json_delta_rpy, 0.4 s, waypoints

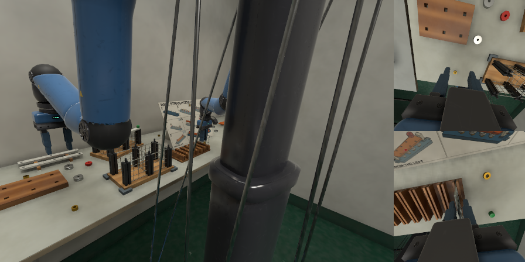R 518 -367 66, 1 0 -100, 26 -97 0, 19. L 390 331 182, 0 0 -100, 26 -97 0, 45. Base. Camera -306 280 439, 77 -56 -30, -57 -82 7

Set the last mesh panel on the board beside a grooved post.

{"right": {"position": {"x": -0.2, "y": 0.1, "z": -6.6}, "rotation": {"roll": 0.0, "pitch": 0.1, "yaw": 0.0}, "grip": 0.00}, "left": {"position": {"x": -0.2, "y": 0.3, "z": -0.1}}, "base": {"forward": 0.0, "left": -0.2, "turn_left": 0.0}}
